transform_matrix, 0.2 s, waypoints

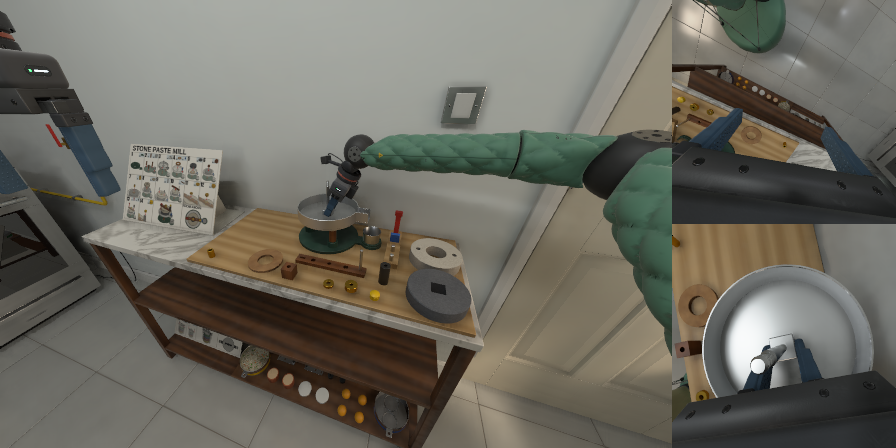R 794 68 115, 11 41 -91, 97 -25 0, 31. L 376 346 354, 0 0 -100, 0 100 0, 110. Camera 150 9 446, 86 5 -51, 6 -100 0
right matrix: 0.229 0.968 0.106 0.794 0.877 -0.252 0.409 0.068 0.422 -0.001 -0.907 0.115; gripper: 0.031
left matrix: -1.000 0.000 -0.002 0.376 0.000 1.000 -0.001 0.346 0.002 -0.001 -1.000 0.354; gripper: 0.110

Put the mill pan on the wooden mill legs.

right matrix: 0.229 0.968 0.105 0.794 0.877 -0.252 0.410 0.067 0.423 -0.002 -0.906 0.112; gripper: 0.021
left matrix: -1.000 0.000 -0.001 0.376 0.000 1.000 0.000 0.346 0.001 0.000 -1.000 0.354
